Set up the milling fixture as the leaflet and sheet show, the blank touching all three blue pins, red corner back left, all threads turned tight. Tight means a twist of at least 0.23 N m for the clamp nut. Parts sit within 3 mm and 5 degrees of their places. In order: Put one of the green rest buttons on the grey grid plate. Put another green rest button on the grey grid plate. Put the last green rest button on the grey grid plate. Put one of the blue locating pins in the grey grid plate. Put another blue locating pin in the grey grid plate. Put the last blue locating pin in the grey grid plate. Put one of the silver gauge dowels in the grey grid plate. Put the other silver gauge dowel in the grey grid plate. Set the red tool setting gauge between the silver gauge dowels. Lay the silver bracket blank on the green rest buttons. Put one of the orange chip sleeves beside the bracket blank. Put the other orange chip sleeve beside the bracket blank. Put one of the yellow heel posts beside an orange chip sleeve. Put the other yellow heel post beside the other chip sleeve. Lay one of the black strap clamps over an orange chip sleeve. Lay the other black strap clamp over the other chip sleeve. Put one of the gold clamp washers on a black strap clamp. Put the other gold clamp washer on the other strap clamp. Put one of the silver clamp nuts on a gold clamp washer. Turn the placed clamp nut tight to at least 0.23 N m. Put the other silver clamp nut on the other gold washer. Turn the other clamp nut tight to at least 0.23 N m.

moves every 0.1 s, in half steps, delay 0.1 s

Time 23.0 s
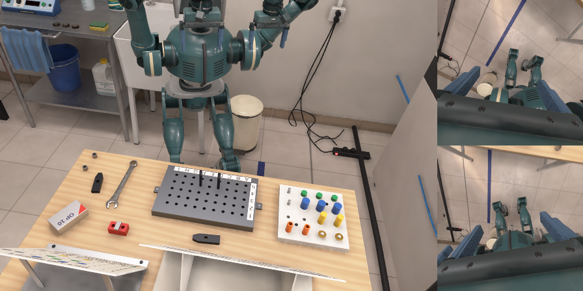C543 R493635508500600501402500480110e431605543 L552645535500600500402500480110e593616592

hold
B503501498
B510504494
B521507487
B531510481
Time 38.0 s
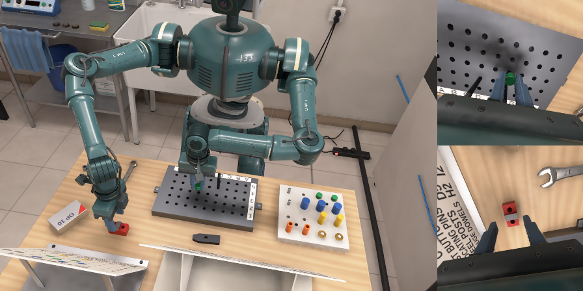C543 R437712388500600500516500599049e410627452 L494711423500600500401500515018e569657418

hold
L503504502
L505508506
L504510505
L502510501
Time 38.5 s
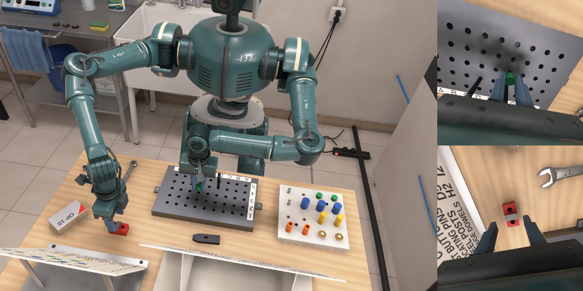C543 R437712388500600500516500599049e410627452 L494712423500600500401500515018e570658418

L500510500
L500512500
L500514500
L500516500
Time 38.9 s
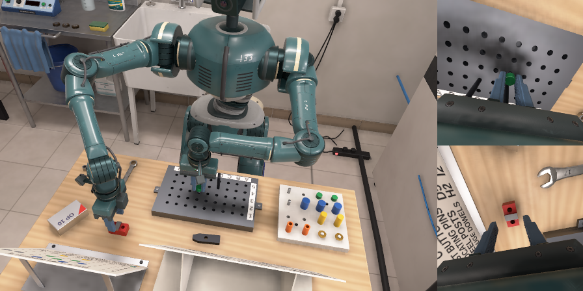C543 R437712388500600500516500599049e410627452 L495714423500600500401500515018e570659418

L500514500
L500512500
L500508500
hold
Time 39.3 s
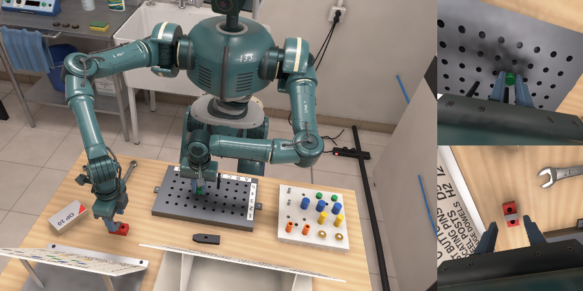C543 R437712388500600500516500599049e410627452 L495717423500600500401500515018e570660418

hold
L500502500500500500510
hold
hold
hold
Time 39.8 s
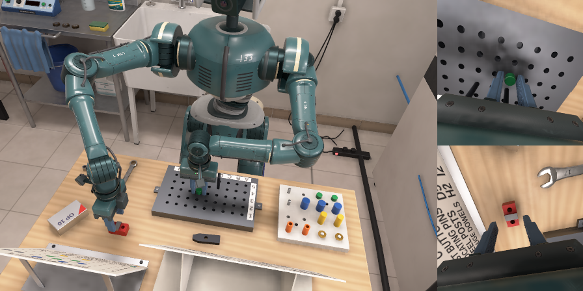C543 R437712388500600500516500599049e410627452 L495718423500600500401500515029e570661418

L500490500
L500474500
L506452499
L514430500
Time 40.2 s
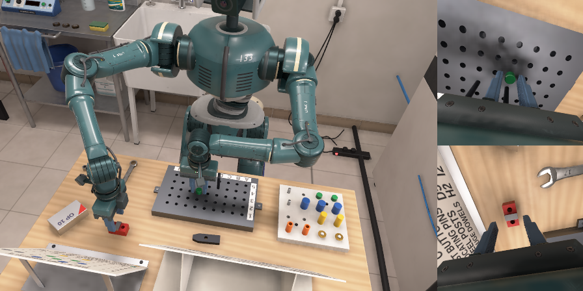C543 R437712388500600500516500599049e410627452 L495714423500600500401500515028e570658418

L533422501500498500500
L559426499500496500500
L580440500500496500503
L595458500501496498500
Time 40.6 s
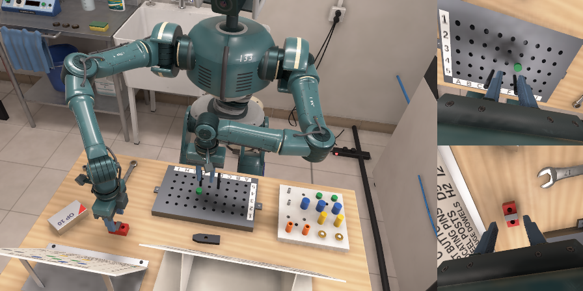C543 R437712388500600500516500599049e410627452 L504699423500600499401500514029e581651417

L602474500501494498500
L605488500
L605496500500496500500
L607502501501494498500
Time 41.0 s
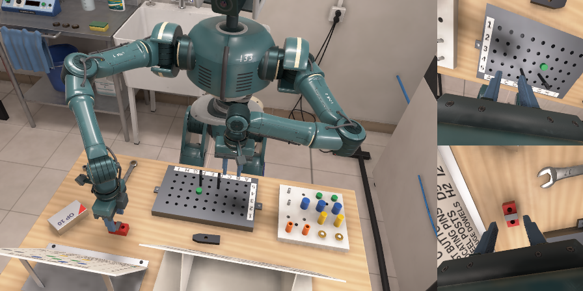C543 R437712388500600500516500599049e410627452 L523694423500600499401500511031e598649420

L607508501501494498500
L605514500501494498500
L606516498500494500500
L605520500500494500500
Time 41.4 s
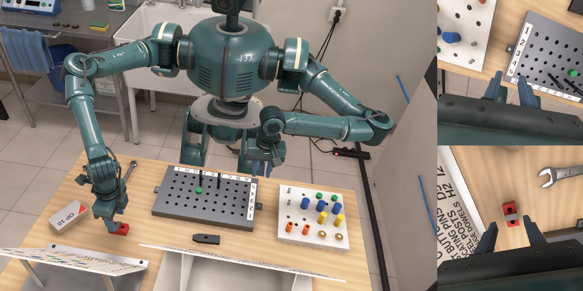C543 R437712388500600500516500599049e410627452 L548695423500600500400500506031e625648437

L604524501501496498503
L602526500501496498500
L602530500500494500500
L600534499498494499500
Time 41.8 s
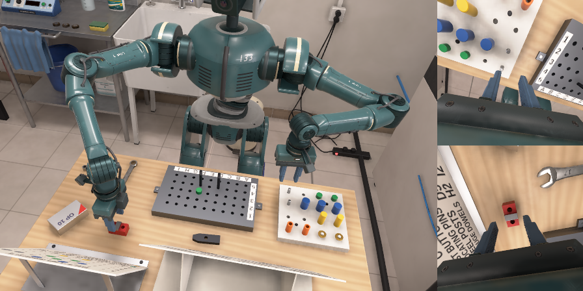C543 R437712388500600500516500599049e410627452 L567700424500600500400500503034e637646452

L598538500499496497500
L589542498501496498500
L570542500500496500500
L546538500
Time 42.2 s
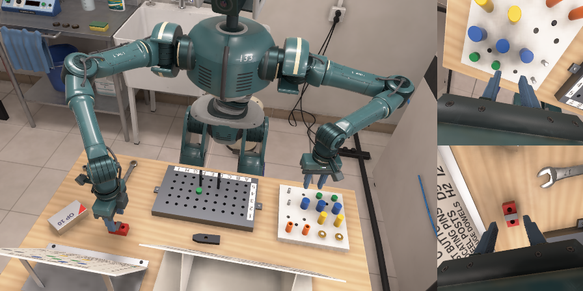C543 R437712388500600500516500599049e410627452 L588708423500600500400500499034e646642470

L522526500
L507512500
hold
hold
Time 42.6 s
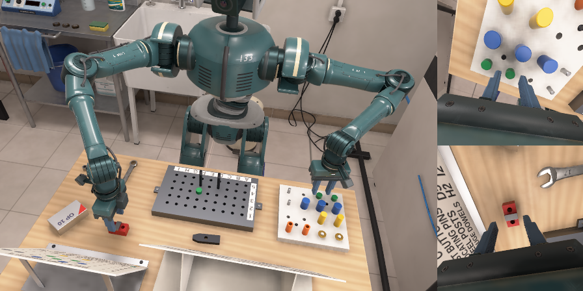C543 R437712388500600500516500599049e410627452 L594714424500600500400500498034e647640474

L498510499
L498522499
L500526500
L500522500
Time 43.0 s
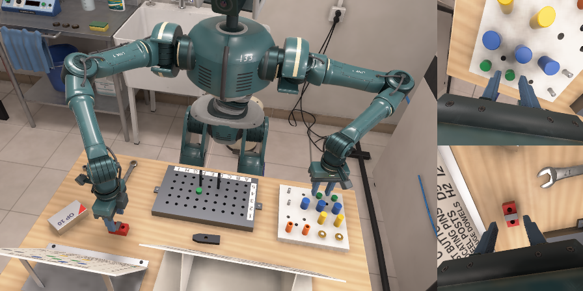C543 R437712388500600500516500599049e410627452 L594716423500600500400500498034e647641473

L500512500
L500504500
hold
L500500500500500500465
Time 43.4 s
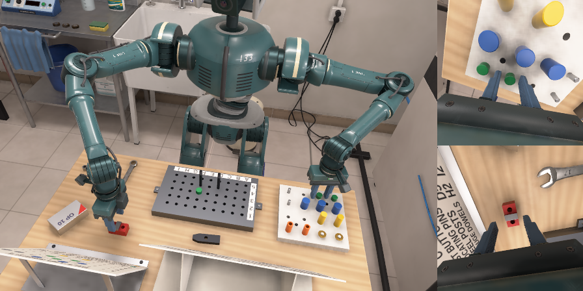C543 R437712388500600500516500599049e410627452 L594719423500600500400500498034e647642472

hold
hold
hold
hold
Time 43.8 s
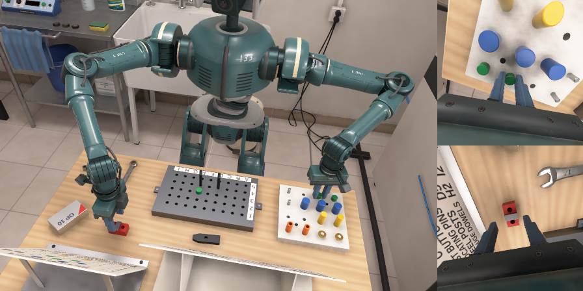C543 R437712388500600500516500599049e410627452 L594719423500600500400500498019e647642472

hold
L500498500
L500482500
L494466498
L466462496
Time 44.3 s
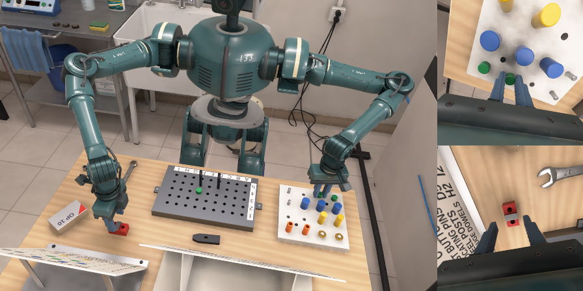C543 R437712388500600500516500599049e410627452 L594717423500600500400500498018e647641473

L433468495500502500500
L408476492500506500500
L395486490500506500500e456530406
L390492490500506500500e445532401
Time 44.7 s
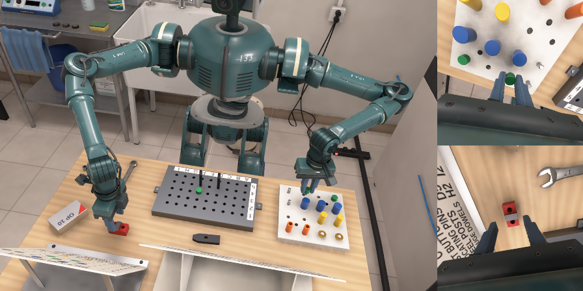C543 R437712388500600500516500599049e410627452 L579710422500600500400500501018e644645464

L390492490500506500500
L390494490502506501500
L391496488502506501500
L390498490500506500500
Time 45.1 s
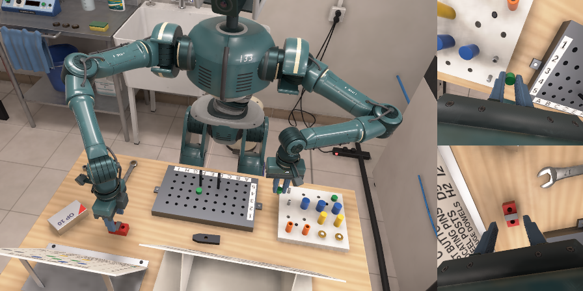C543 R437712388500600500516500599049e410627452 L556709420500600500400500505018e630652443

L389500491499506502500
L391500492499506502500
L389500491499506502500
L393502489500506500500
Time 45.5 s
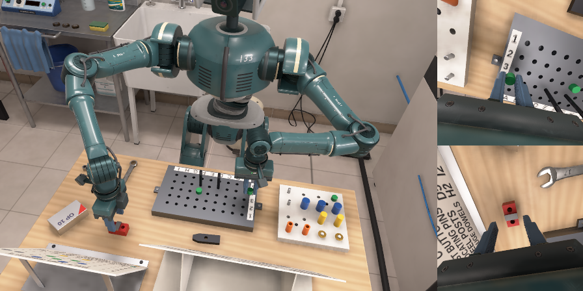C543 R437712388500600500516500599049e410627452 L532709418500600500400500509018e610657427

L390504490500506500500
L395506490499506502500
L404510492499506502500
L427514493
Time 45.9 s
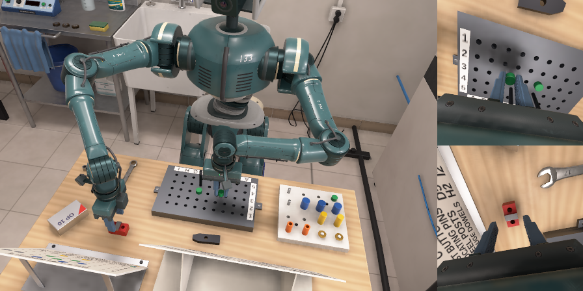C543 R437712388500600500516500599049e410627452 L507710415501600500401501514018e582659419

L455514495499502502500
L478508497
hold
hold
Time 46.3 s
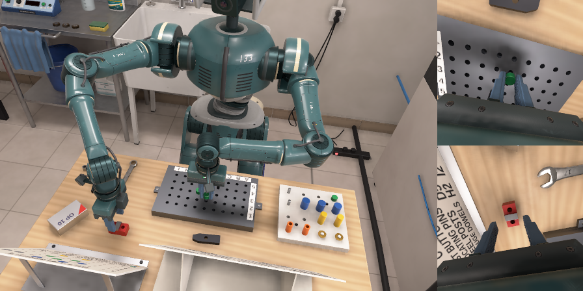C543 R437712388500600500516500599049e410627452 L501712415500600500401500515018e576660418

hold
L500504500
L500508500
L500510500
L501512498
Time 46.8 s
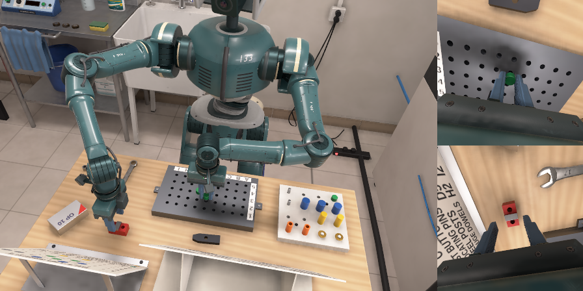C543 R437712388500600500516500599049e410627452 L501713415500600500401500515018e576660418

L501514498
L500516500
L500516500
L500512500
